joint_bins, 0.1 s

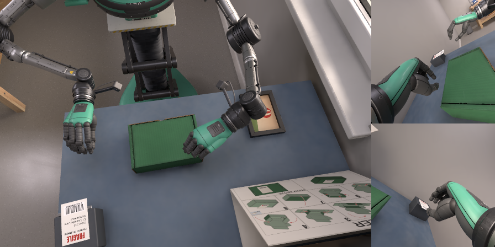R joints 73 61 -88 122 -25 -66 99, 593 -185 963, 79 -6 -61, 61 1 79, 21, tips 15 28 124, 21 64 125, 4 64 125, -12 65 122, -28 67 109. L joints 61 31 -33 71 98 -65 -54, 640 110 960, 18 -44 -88, -34 81 -48, 3, tips 15 -34 124, 16 -60 125, 6 -44 74, -10 -40 66, -22 -39 59. Torso joints 224. Base. Camera 844 66 1626, -40 6 -92, 15 99 0

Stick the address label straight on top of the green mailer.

128 131 129 125 127 137 131 54 128 128 128 128 128 128 128 128 128 128 128 128 128 128 128 128 128 128 128 128 128 128 8 128 128 128 128 128 128 128 128 128 128 128 128 128 128 128 128 128 128 128
